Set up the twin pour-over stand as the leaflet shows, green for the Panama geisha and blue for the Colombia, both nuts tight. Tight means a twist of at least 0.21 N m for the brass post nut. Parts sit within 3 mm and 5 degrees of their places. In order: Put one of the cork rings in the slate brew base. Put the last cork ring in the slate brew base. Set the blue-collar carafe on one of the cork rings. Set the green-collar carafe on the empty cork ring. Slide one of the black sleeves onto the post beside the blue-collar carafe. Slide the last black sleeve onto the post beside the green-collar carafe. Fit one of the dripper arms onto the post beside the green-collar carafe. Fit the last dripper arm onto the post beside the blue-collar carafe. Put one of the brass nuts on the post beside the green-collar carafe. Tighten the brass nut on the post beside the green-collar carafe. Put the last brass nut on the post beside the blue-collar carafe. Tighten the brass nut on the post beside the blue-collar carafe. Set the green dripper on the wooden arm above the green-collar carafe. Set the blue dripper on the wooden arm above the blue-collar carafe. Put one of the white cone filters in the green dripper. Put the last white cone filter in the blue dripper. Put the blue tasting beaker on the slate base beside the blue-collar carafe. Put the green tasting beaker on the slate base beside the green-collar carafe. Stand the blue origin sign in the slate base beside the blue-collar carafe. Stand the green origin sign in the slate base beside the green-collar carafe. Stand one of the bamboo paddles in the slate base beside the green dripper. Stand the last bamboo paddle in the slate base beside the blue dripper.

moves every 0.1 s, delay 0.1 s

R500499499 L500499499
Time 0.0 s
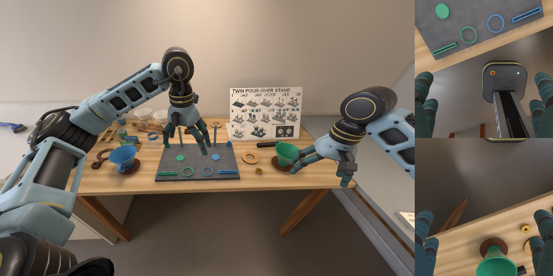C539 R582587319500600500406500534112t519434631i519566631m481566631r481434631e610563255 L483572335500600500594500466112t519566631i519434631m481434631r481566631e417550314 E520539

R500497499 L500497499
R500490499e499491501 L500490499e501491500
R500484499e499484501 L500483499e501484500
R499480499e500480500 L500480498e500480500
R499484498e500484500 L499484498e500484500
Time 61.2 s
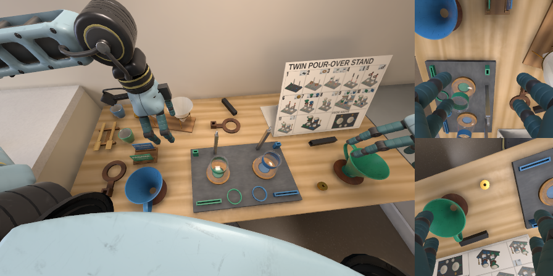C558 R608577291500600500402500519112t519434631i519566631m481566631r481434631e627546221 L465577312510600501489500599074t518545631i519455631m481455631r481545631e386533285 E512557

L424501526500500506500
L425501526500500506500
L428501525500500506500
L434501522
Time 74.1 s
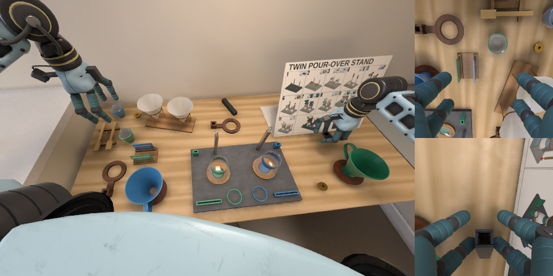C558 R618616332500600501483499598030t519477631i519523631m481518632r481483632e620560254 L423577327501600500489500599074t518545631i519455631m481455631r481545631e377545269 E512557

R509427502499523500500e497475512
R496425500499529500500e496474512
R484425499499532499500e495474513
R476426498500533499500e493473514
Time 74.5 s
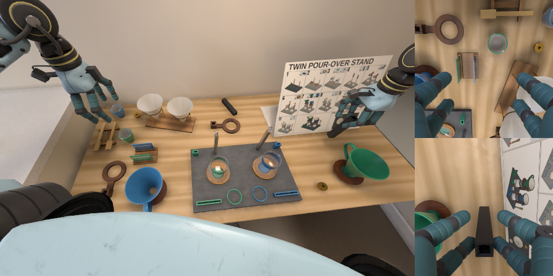C558 R622591333499600501508500600030t519477631i519523631m481518632r481483632e619550258 L423577327501600500489500599074t518545631i519455631m481455631r481545631e377545269 E512557

R468429497500534500500e492470514
R461433496500534500500e491465512
R453440495499534500500e489461511
R446448494499534500500e488460508
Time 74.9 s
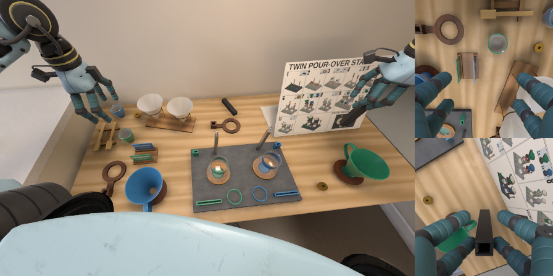C558 R614571332500600501538499592030t519477631i519523631m481518632r481483632e618543260 L423577327501600500489500599074t518545631i519455631m481455631r481545631e377545269 E512557

R438460494500534500500e488461505
R431472493500534500500e486463506
R426485492500534501500e485466506
R424495492499534501500e483473509
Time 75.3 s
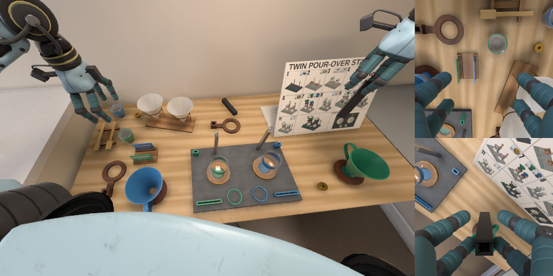C558 R596557331501600501569499573030t519477631i519523631m481518632r481483632e614531262 L423577327501600500489500599074t518545631i519455631m481455631r481545631e378545269 E512557

R423503492499534501500e482481514
R424509492500534501500e481488518
R428514493500532501500e481492519
R435517493500529501500e481494518
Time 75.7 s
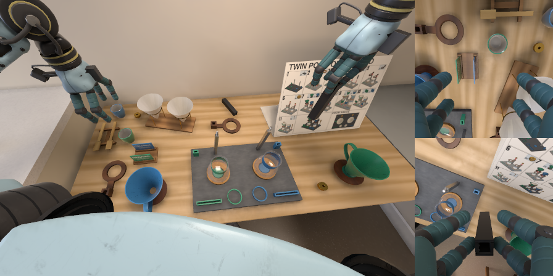C558 R573556329501600500590499543030t519477631i519523631m481518632r481483632e609524266 L423577327501600500489500599074t518545631i519455631m481455631r481545631e378545270 E512557

R448518494500524502500
R461518495500518502500
R476515496500512501500
R487511497
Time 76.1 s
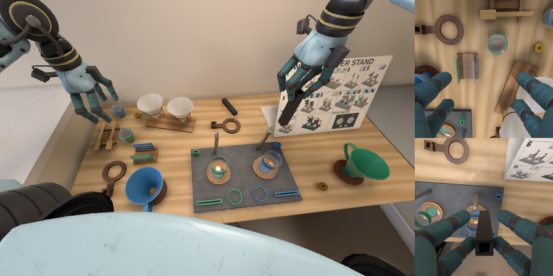C558 R555562327501600500599499517030t519477631i519523631m481518632r481483632e604522271 L423577327501600500489500599074t518545631i519455631m481455631r481545631e378545269 E512557

R494507498500503501500
hold
hold
hold
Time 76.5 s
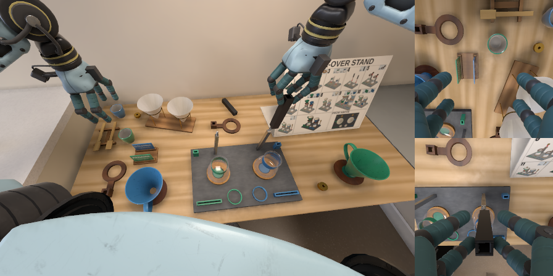C558 R551565327500600500599500511030t519477631i519523631m481518632r481483632e603523272 L423577327501600500489500599074t518545631i519455631m481455631r481545631e378545269 E512557

hold
hold
hold
hold
